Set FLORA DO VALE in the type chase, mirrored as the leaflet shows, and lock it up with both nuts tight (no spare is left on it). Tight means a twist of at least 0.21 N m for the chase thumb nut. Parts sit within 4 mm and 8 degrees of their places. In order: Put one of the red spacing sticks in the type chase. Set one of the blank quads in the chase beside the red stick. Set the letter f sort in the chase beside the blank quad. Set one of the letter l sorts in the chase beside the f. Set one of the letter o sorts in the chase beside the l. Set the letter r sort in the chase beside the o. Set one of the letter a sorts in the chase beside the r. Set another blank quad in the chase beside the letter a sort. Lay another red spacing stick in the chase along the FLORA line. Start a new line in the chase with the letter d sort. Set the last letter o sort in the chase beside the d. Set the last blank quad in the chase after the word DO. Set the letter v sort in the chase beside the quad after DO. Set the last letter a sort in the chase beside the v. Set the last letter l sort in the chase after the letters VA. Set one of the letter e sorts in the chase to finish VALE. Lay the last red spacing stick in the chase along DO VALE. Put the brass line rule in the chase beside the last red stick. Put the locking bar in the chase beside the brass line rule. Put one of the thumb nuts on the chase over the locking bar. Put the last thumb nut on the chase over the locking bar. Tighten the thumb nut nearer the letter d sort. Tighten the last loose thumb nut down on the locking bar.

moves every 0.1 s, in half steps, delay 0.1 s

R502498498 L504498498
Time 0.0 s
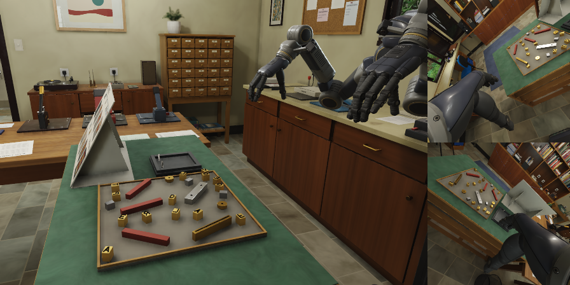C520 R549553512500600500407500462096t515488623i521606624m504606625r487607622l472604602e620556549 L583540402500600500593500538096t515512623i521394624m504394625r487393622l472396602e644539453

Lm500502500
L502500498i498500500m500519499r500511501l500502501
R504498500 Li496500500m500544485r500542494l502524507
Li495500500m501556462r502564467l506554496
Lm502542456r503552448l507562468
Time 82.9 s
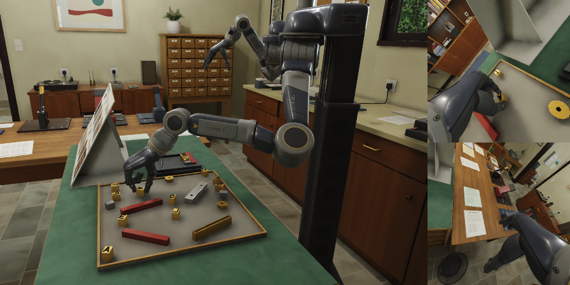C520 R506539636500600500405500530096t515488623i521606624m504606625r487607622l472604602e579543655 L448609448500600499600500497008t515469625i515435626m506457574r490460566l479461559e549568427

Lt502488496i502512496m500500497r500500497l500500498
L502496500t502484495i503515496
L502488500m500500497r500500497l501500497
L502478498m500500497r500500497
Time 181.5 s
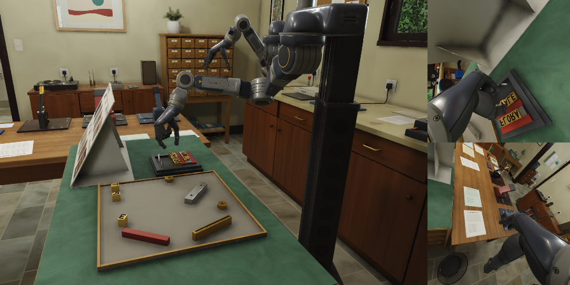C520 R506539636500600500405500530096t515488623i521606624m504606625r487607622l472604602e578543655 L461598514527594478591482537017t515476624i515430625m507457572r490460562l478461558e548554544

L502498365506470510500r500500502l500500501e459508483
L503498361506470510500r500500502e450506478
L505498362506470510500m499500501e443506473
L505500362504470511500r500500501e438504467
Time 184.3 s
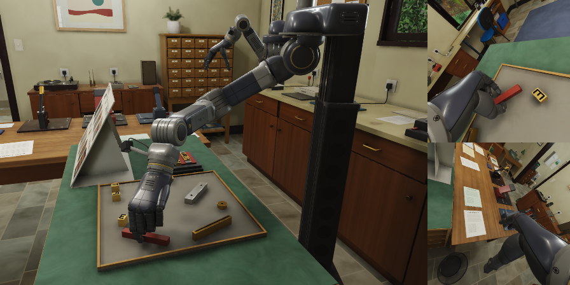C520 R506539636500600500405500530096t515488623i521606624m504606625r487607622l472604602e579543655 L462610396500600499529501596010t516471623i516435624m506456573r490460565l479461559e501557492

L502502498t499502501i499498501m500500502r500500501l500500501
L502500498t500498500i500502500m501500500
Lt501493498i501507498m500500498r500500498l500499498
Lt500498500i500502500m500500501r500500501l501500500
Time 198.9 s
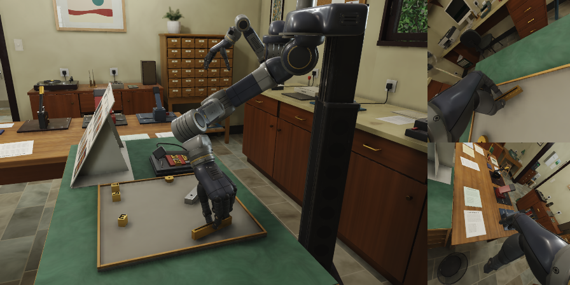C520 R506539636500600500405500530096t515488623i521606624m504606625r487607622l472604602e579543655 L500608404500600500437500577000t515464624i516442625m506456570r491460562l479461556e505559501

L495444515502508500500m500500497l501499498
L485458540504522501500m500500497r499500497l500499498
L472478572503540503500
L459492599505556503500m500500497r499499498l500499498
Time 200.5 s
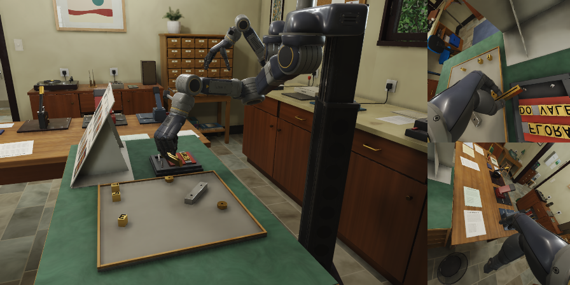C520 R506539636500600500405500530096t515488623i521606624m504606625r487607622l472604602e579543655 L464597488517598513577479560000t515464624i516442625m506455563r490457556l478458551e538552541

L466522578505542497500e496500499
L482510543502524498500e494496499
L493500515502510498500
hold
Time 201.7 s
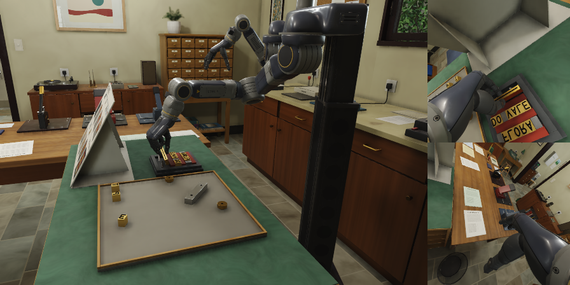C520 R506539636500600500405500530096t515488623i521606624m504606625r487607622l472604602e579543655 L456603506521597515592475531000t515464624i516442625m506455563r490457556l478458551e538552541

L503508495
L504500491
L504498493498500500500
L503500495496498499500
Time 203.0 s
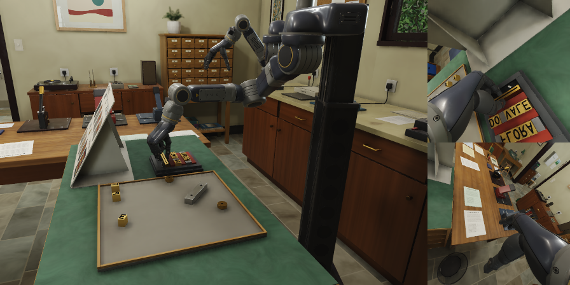C520 R506539636500600500405500530096t515488623i521606624m504606625r487607622l472604602e579543655 L457607506523597510591475532000t515464624i516442625m506455563r490457556l478458551e539555540

Lt500501500i500499500
Lt500502500i499498500
Lt500503500i499497500
Lt500504500i499496500
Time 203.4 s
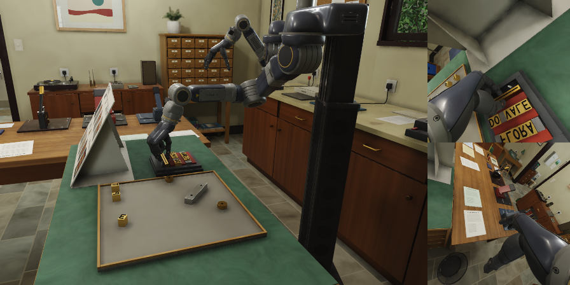C520 R506539636500600500405500530096t515488623i521606624m504606625r487607622l472604602e579543655 L457607506523597510591475532002t515465624i516440626m506455563r490457556l478458551e539555540

Lt500506500i500496500m500502503r500501502l500502503
Li500497500m500501507r500502506l500501503
Lt500503500m500500506r500500505l501502506
Li499499500m500500504r500501503l500501503
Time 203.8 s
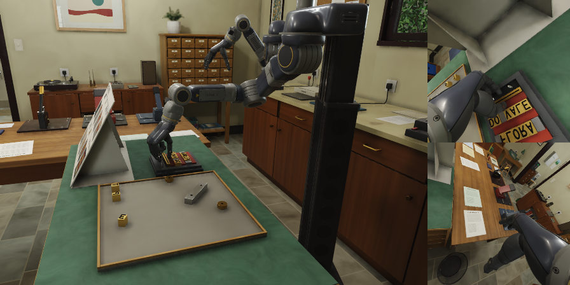C520 R506539636500600500405500530096t515488623i521606624m504606625r487607622l472604602e579543655 L457607506523597510591475532009t515471624i516436625m506456565r490458557l478459552e539555540

L502498498500500498500m500500502r500500502l501502503
L500498498503500488500m500500502r500500502l501501503
L498500500508502475500m500500502r500500502
L498502500513502462500m500500502r500500502l500500502
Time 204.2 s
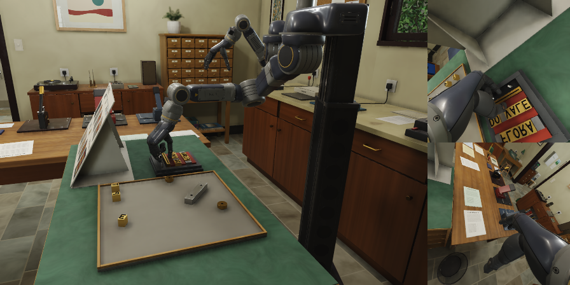C520 R506539636500600500405500530096t515488623i521606624m504606625r487607622l472604602e579543655 L457607506527596510590471532011t515472624i515434626m507457570r490459563l479461557e537554540

L498500498514502458500m500500502r500500502e418460473
L501498496508502473500m500500502r500500502l500500501
L508498500m500500502r500501501
L512498503r500501501
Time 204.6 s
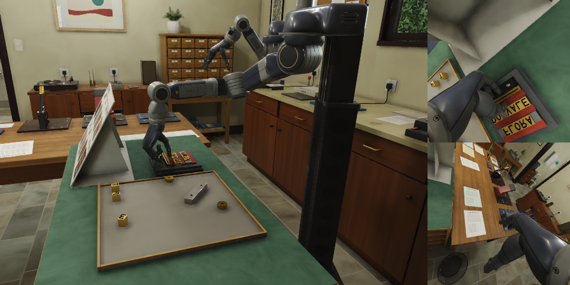C520 R506539636500600500405500530096t515488623i521606624m504606625r487607622l472604602e579543655 L457607506551584517580446527011t515472624i515434626m507457573r490459565l479461559e522547535

L512498503502500500500
hold
hold
hold
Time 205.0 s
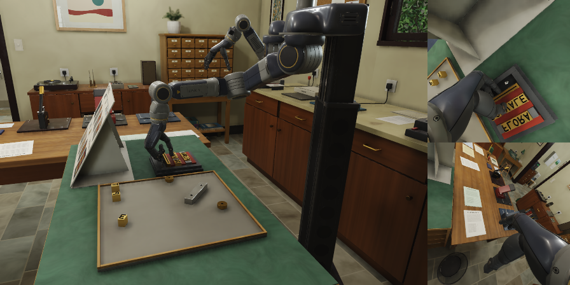C520 R506539636500600500405500530096t515488623i521606624m504606625r487607622l472604602e579543655 L459607506551584517580446527012t515472624i515433626m507457574r490460566l479461560e523547536

hold
L498498498t500504500i501498499
L493498494i501497499
L491498494t500504500
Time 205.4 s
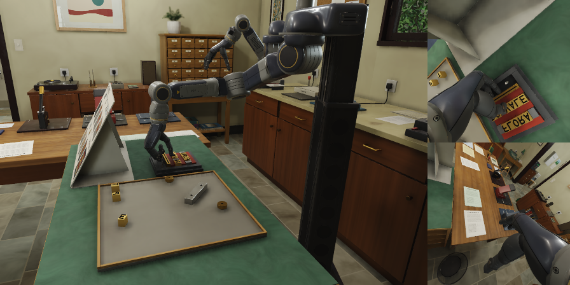C520 R506539636500600500405500530096t515488623i521606624m504606625r487607622l472604602e579543655 L458607506551584518580446527013t515473624i515433626m507457574r490460566l479461560e523547536

L495492497
L501470496i499499501
L506452491500502502500
L519454471496512509500e508490512
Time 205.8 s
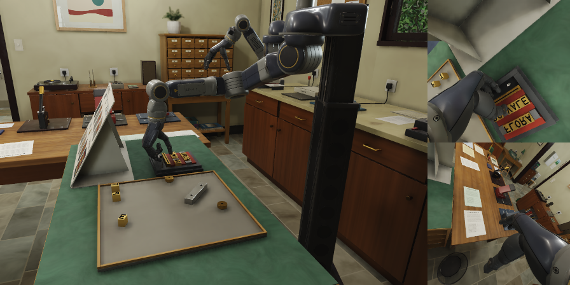C520 R506539636500600500405500530096t515488623i521606624m504606625r487607622l472604602e579543655 L457604506551584518580446527018t515477624i516430625m507457574r490460566l479461560e521546535

L535468444495520515500e520504513
L552482415497530524500
L565494394497538530500
L571498383497540532500
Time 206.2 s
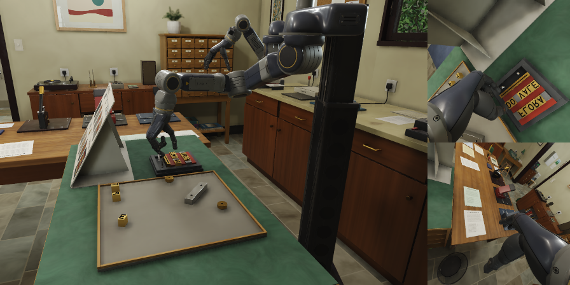C520 R506539636500600500405500530096t515488623i521606624m504606625r487607622l472604602e579543655 L464597494543590508589456516018t515477624i515430626m507457574r490460566l479461560e525547538

L572498381499542533500
L572498379503542533500e460540440
L570502380505542534500e439538415
L563516393506538530500e443542399
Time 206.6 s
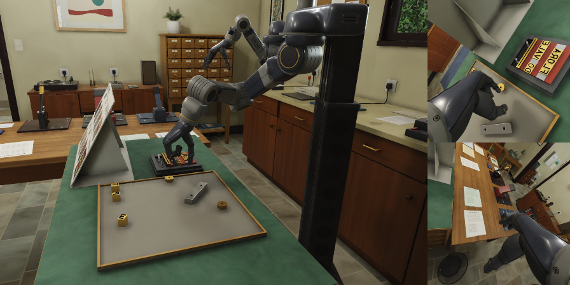C520 R506539636500600500405500530096t515488623i521606624m504606625r487607622l472604602e579543655 L478597468519598498597481487018t515477624i515430626m507457574r490460566l479461560e523557529

L553532411507530524500e459542399
L533532446505518513500e480528432
L515524477503510507500e496514470
L506512493
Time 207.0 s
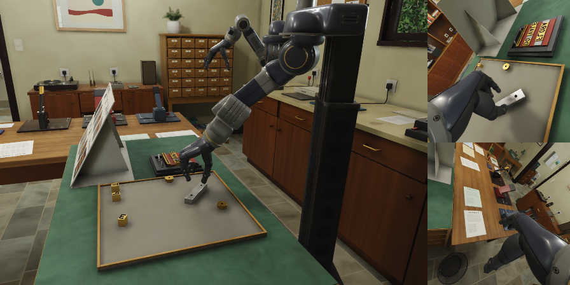C520 R506539636500600500405500530096t515488623i521606624m504606625r487607622l472604602e579543655 L488602449501600500594499465018t515477624i515430626m507457574r490460566l479461560e514565510

hold
hold
hold
L500500498
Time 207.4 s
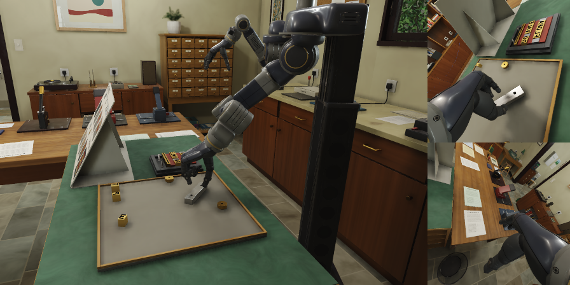C520 R506539636500600500405500530096t515488623i521606624m504606625r487607622l472604602e579543655 L489604449500600500593500463018t515477624i515430626m507457574r490460566l479461560e514566508

hold
L500500498
hold
L500500498
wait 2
L502506498
L502514498
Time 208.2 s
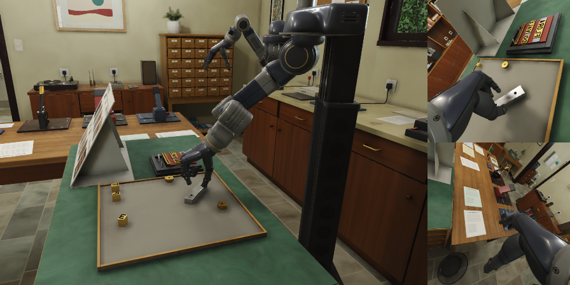C520 R506539636500600500405500530096t515488623i521606624m504606625r487607622l472604602e579543655 L489604448500600500593500463018t515477624i515430626m507457574r490460566l479461560e514566508

L502522500
L502528500
L502522498
L500512498
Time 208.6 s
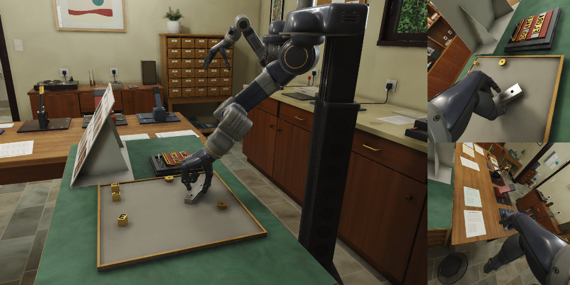C520 R506539636500600500405500530096t515488623i521606624m504606625r487607622l472604602e579543655 L489609449500600500593500463018t515477624i515430626m507457574r490460566l479461560e516567509

L500506498
hold
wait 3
Lt500496500i500506500
Lt500495500
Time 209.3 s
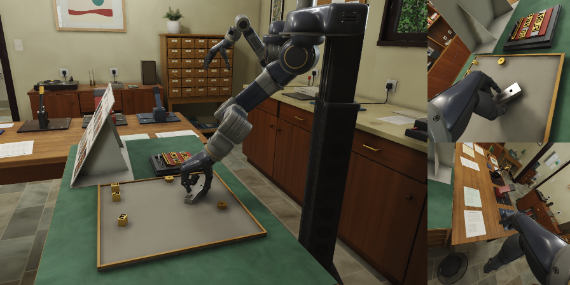C520 R506539636500600500405500530096t515488623i521606624m504606625r487607622l472604602e579543655 L489610449500600500593500463018t515477624i515430626m507457574r490460566l479461560e517568509

Lt500495500i500507500
Lt500496500i501507500
Lt500496500i500502499
Lt500496499i501507498
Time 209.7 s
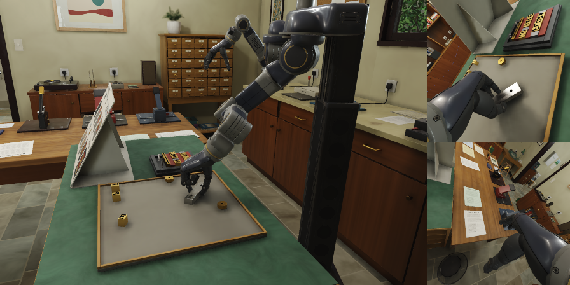C520 R506539636500600500405500530096t515488623i521606624m504606625r487607622l472604602e579543655 L488610449500600500593500463010t515472624i515436626m507457574r490460566l479461560e517568509

Lt501485496i503517494m500500498r500499498l500499498
Lt502476491i505527489m500500497r500500497l501500497
L502498498t502473489i505529487m500500497l501500497
L502490498t503473490i506529488m500500497r500500497l501500497
L502476498m500500497r500500497
L500454500i505529488m500500497l500500498e484486498
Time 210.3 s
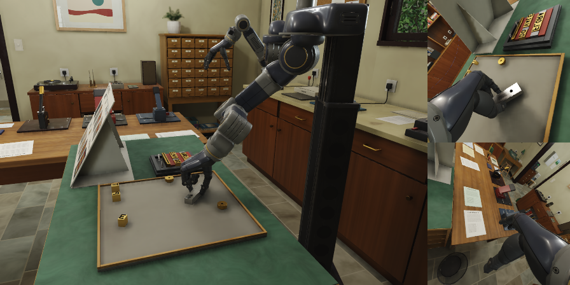C520 R506539636500600500405500530096t515488623i521606624m504606625r487607622l472604602e579543655 L489610449500600500593500463008t515470624i516437625m507457571r490460563l479461557e516568509

L499438504500498500500t503473489m500500497r500500497l500500498e480480500
L489444520500492500500e491478523
L474462541500484500500m500500497r500499497l500499498e507472553
L455480572500474500500e534460596
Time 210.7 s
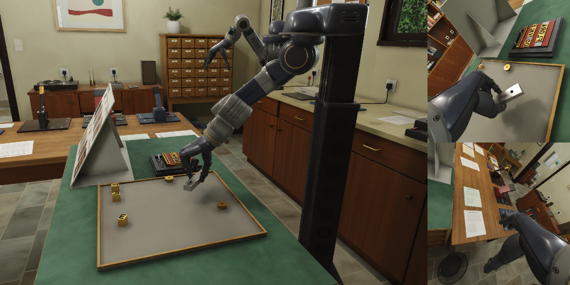C520 R506539636500600500405500530096t515488623i521606624m504606625r487607622l472604602e579543655 L487599451500600500594500466008t515470624i517438626m507456567r490460559l479461554e514564510

L441492597500466500500m500500497r500499498l500499498e565448623
L434496612500462500500e586438626
L431498616500458500500e592430609
L429498615500458500500t504473489m500499499r499499499l500499499e587426587
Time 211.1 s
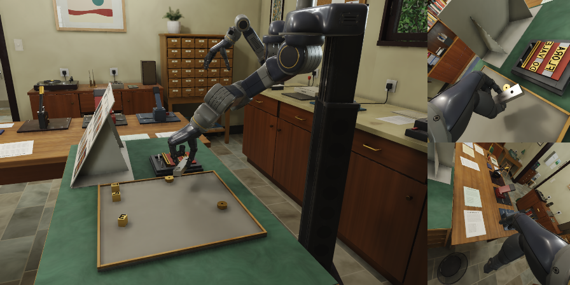C520 R506539636500600500405500530096t515488623i521606624m504606625r487607622l472604602e579543655 L477597467500600500599500486008t515470624i518438626m507456564r490459557l479460552e526553534

L430500611500458500500e570426563
L434512604500460500500e550432544
L442524594498466502500t505473490r500498499e529448525
L459518565498478502500e513468513
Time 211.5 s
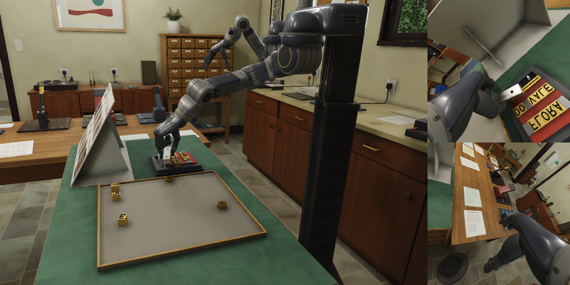C520 R506539636500600500405500530096t515488623i521606624m504606625r487607622l472604602e578543655 L462598492501600501598499517008t515470624i518438626m507456563r490458556l478459551e541538549

L478506534500488502500e503484505
L492500508e500494502
Le498500500
hold
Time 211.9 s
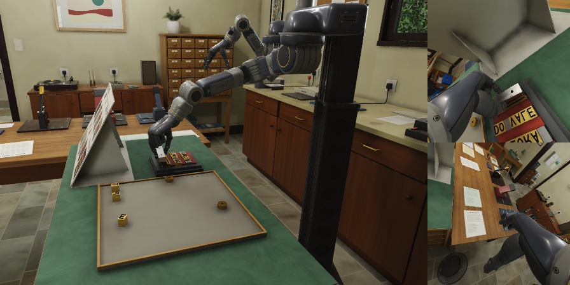C520 R506539636500600500405500530096t515488623i521606624m504606625r487607622l472604602e579543655 L454602505501600500595499532008t516470624i518438626m507456563r490457556l478458551e543533551

L502496498
L502496498500500502500
L501498496501496504500
L503500495503492507500t505473489
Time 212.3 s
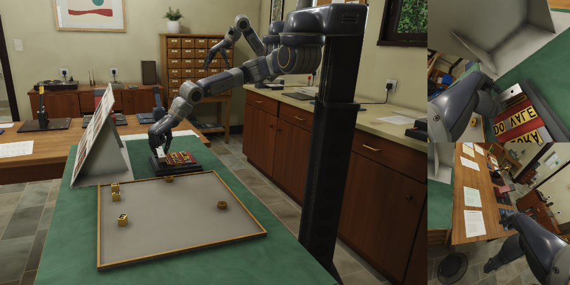C520 R506539636500600500405500530096t515488623i521606624m504606625r487607622l472604602e579543655 L454602505500600500595500532008t516470624i518438626m507456563r490457556l478458551e543533551

L505500497501492504500
L506500499
hold
hold
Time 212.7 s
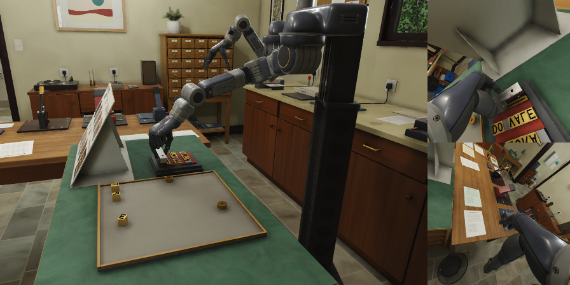C520 R506539636500600500405500530096t515488623i521606624m504606625r487607622l472604602e579543655 L454602505497600501593502536008t517470624i518438626m507456563r490457556l478458551e545534551

L497498495
L494498492
hold
L501498496
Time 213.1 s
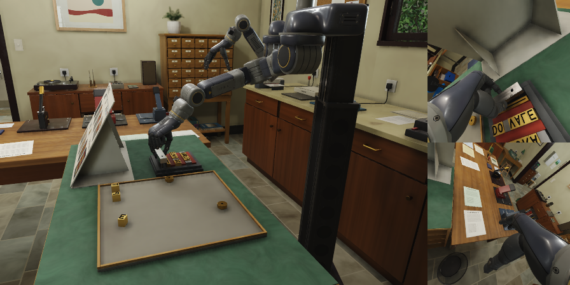C520 R506539636500600500405500530096t515488623i521606624m504606625r487607622l472604602e579543655 L453603504497600501593502536008t518470624i517438626m507456563r490457556l478458551e544534551

L506498499
L512498501
L509498504
L503500503
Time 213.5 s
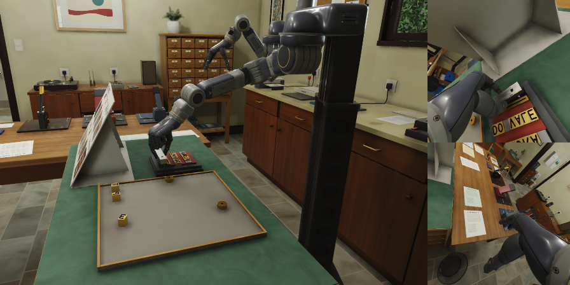C520 R506539636500600500405500530096t515488623i521606624m504606625r487607622l472604602e579543655 L454603504497600501593502536008t517470624i518438626m507456563r490457556l478458551e544535551

L496498499
L492498498
L495498497
L498498498e494496499
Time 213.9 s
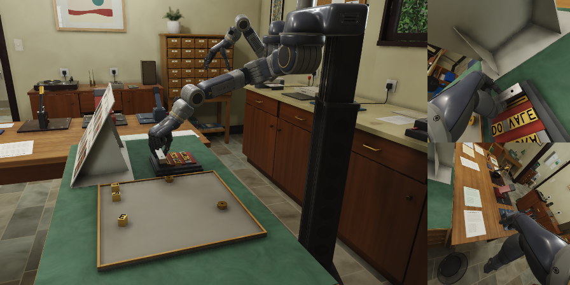C520 R506539636500600500405500530096t515488623i521606624m504606625r487607622l472604602e579543655 L453603504497600501593502536008t517470624i518438626m507456563r490457556l478458551e544535550

L502498498e502494502
L506498499e504500501
L506500499t506472489i503527487e504500501
Le500498500
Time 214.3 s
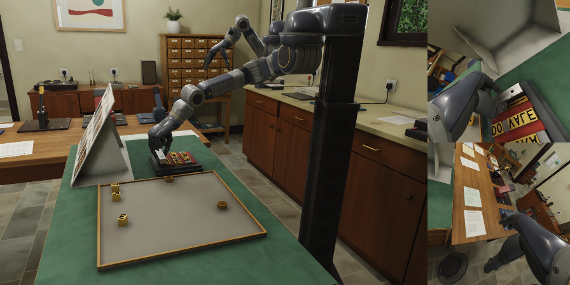C520 R506539636500600500405500530096t515488623i521606624m504606625r487607622l472604602e579543655 L454603504497600501593502536009t517471624i518438626m507456563r490457556l478458551e544534551

L500498498
hold
L501498496
L503500497
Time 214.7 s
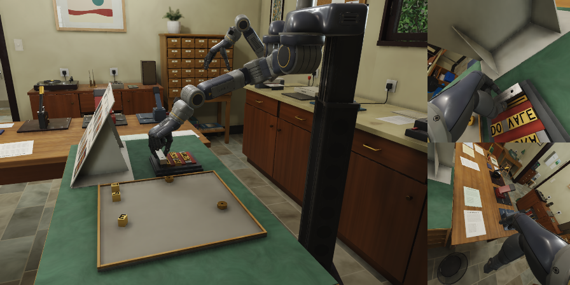C520 R506539636500600500405500530096t515488623i521606624m504606625r487607622l472604602e579543655 L453604504497600501593502536009t517471624i516439626m507456563r490457556l478458551e544535551

L504498499
hold
hold
hold
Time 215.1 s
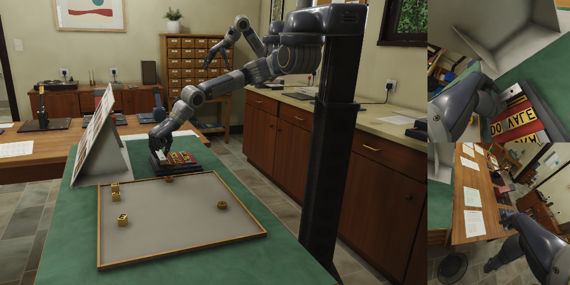C520 R506539636500600500405500530096t515488623i521606624m504606625r487607622l472604602e579543655 L454604504497600501593502536009t517471624i516438626m507456563r490457556l478458551e544535551

Lt502493498i501506499l501500500
Lt498515500i500501500
Lt498516499i500501500
Lt498516499
L503502497t499505500
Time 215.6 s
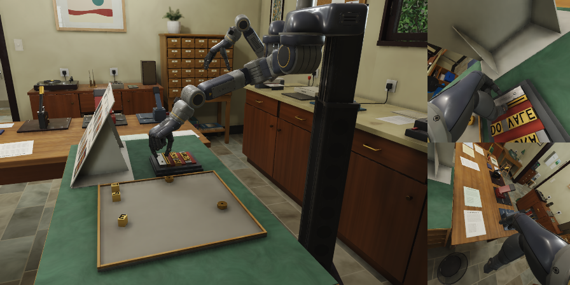C520 R506539636500600500405500530096t515488623i521606624m504606625r487607622l472604602e579543655 L454604504497600501593502536018t516480624i516439626m507456563r490457556l479458551e544535551

Lt500497501
Lt500494501
L502500498t500495501
hold
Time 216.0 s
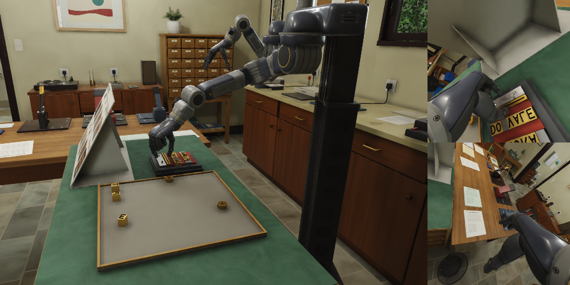C520 R506539636500600500405500530096t515488623i521606624m504606625r487607622l472604602e579543655 L454604504497600501593502536021t515483624i516439626m507456563r490457556l479458551e544535551

hold
Lt500499500
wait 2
L500500498504500493500
L498502498507500485500
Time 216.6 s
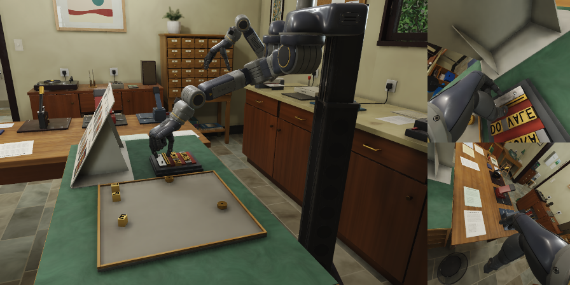C520 R506539636500600500405500530096t515488623i521606624m504606625r487607622l472604602e579543655 L454604504498600501593501536018t515480625i516439626m507456563r490457556l479458551e544535551

L495504497510500476500
L495506495511500468500
L495506495514500466500
L495506495513500468500
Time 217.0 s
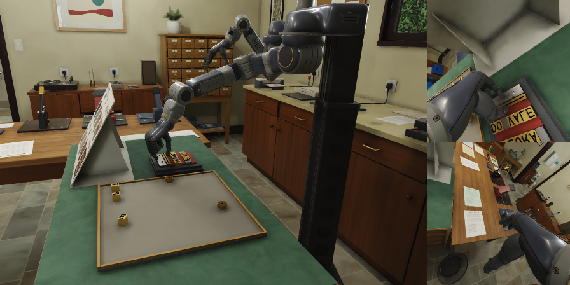C520 R506539636500600500405500530096t515488623i521606624m504606625r487607622l472604602e579543655 L454605504518598509591480536018t515480625i516439626m507456563r490457556l479458551e533530548

L497506497509500477500i500499500
L500506498505500487500
L504506499504500493500
Le493494496
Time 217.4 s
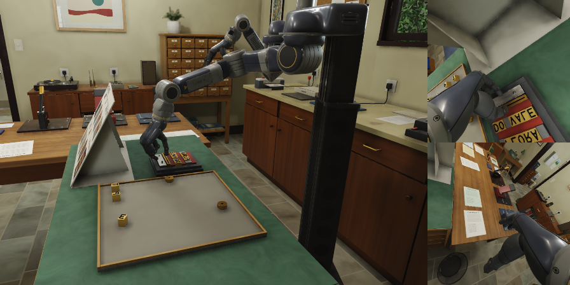C520 R506539636500600500405500530096t515488623i521606624m504606625r487607622l472604602e579543655 L453605504532594514587465534017t515480625i516441625m507456563r490457556l479458551e523527543

hold
hold
L506506499t500497500i499488501m499501508r500503507l500502506
Lt500506500i498476500
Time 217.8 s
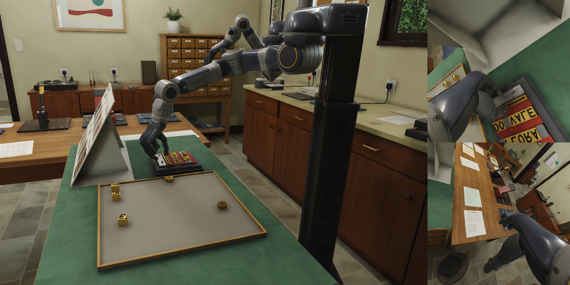C520 R506539636500600500405500530096t515488623i521606624m504606625r487607622l472604602e579543655 L453605504533593515587464534017t515480625i516440625m507456563r490457556l479458551e522526542

Lt500514500i499464499r500502506
Lt500523500i500464497
Lt500522500i500459495m500500504r500500502l500500502
Lt500518499i500483498r500500502
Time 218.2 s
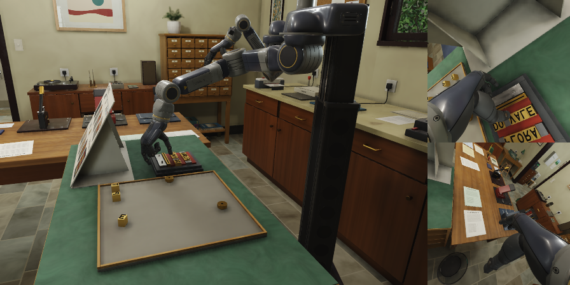C520 R506539636500600500405500530096t515488623i521606624m504606625r487607622l472604602e579543655 L453606504533593515587464534052t515496625i515402624m506457571r490459563l478460557e522526542

L498498498t500512498i500496500r500500502
L497496497i500505502r500500502l501500501
Ll501500501
L500492498500502502500i500502501
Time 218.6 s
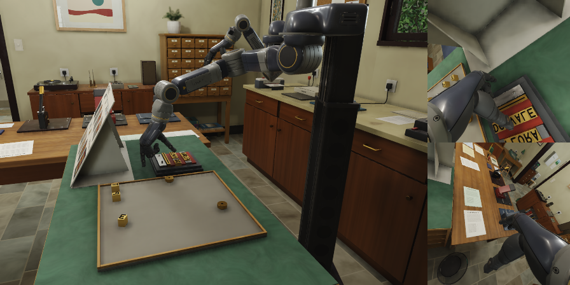C520 R506539636500600500405500530096t515488623i521606624m504606625r487607622l472604602e579543655 L452606504533593515587464534071t515512623i515393623m506457574r490460565l479461558e522526542

L504470493496502509500
L511452488492500519500
L523458479485500538500
L532472466478500552500
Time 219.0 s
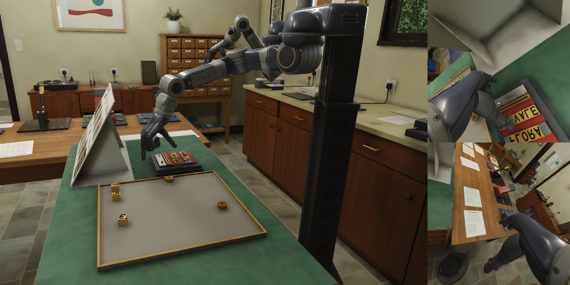C520 R506539636500600500405500530096t515488623i521606624m504606625r487607622l472604602e579543655 L453599502523597511590475535071t515512623i515394624m506457574r490459566l479461559e526525545

L525486471481500539500e574530525
L509494486493500515500e529512509
L501502496500500502500e504504501
L500502498500500500500
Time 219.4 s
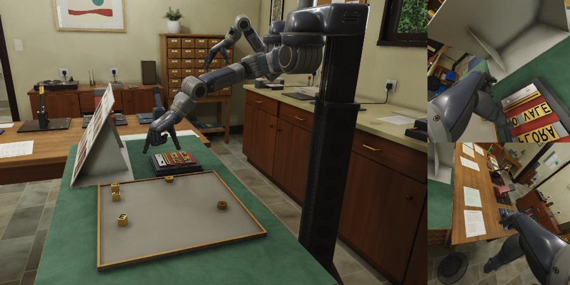C520 R506539636500600500405500530096t515488623i521606624m504606625r487607622l472604602e579543655 L456597497500600500593500536071t515512623i515394624m506457574r490459566l479461559e541530551

L502500498
hold
hold
hold
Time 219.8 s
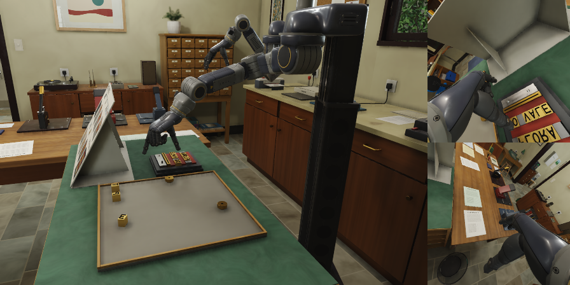C520 R506539636500600500405500530096t515488623i521606624m504606625r487607622l472604602e578543655 L456597497500600500593500536071t515512623i515394624m506457574r490459566l479461559e541530551

hold
hold
hold
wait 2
Li502500500m500499511
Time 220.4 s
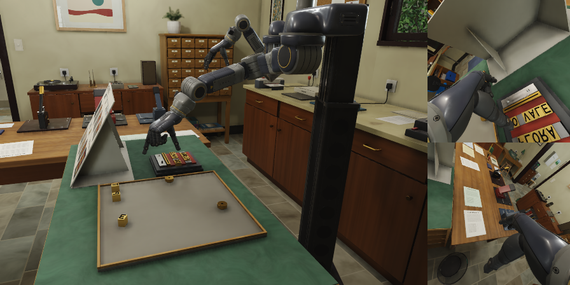C520 R506539636500600500405500530096t515488623i521606624m504606625r487607622l472604602e578543655 L456597497500600500593500536071t515512623i515394624m506457574r490459566l479461559e541530551

Li505500501m499487534
Li507499500m499456547
Li506498500m500442538
Lm501456517
